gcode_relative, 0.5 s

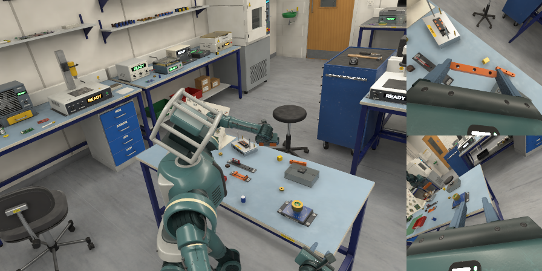R 495 -196 973, 48 82 -31, 76 -56 -32, 36. L 395 552 969, 12 66 -74, 98 -18 -1, 99. Base. Camera 230 -902 1883, -12 86 -50, 99 7 -12

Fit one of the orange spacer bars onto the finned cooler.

T2 G91 G1 X-62.4 Y101.8 Z-9.0 A0.1 B-0.1 C22.7 S94.8
